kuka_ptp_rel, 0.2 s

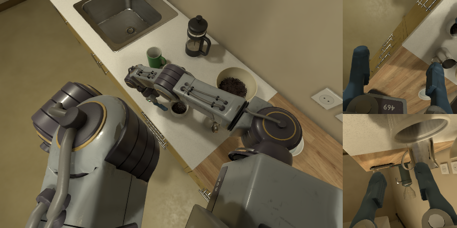R joints 84 10 -10 41 -14 -98 0, 343 -323 108, -83 -1 -56, 1 -100 0, 36. L joints 153 -13 67 79 60 -67 8, 306 -60 438, 0 0 -100, 0 -100 0, 72. Torso joints 681. Base. Camera 185 -50 788, 16 -32 -93, -90 -44 0

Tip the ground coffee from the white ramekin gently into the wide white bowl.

R: GRIP(35.1)
